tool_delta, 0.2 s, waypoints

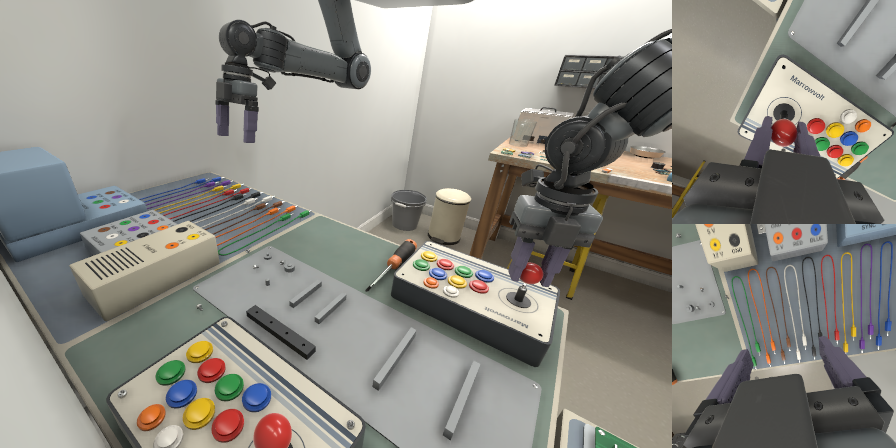R -244 177 779, -10 99 -14, -80 0 60, 94. L 325 293 397, 0 100 0, -96 0 27, 33. Base. Camera 400, 2 48 88, 100 -4 0

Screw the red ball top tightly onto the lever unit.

R500500500 L500500508500500500490 B500500500
